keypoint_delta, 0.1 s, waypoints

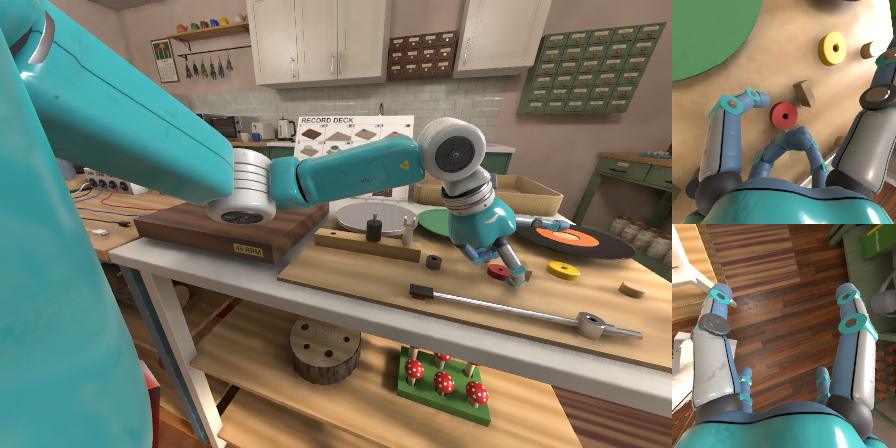R 530 12 -129, 43 87 24, 25 14 -96, 126, tips 0 -73 123, 72 0 123, 0 72 123, -72 0 123. L 257 203 300, 55 84 1, 84 -55 2, 71, tips 0 102 102, 30 0 123, 0 17 79, -30 0 123. Base. Head 47 23. Camera 227, 0 39 92, 100 0 0

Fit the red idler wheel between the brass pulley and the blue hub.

R499501499502497502502499503i500500500m500500500r500500500 L501503501504496497497501499t500501499i499500500m500500500r500500500 B501500500 E499500
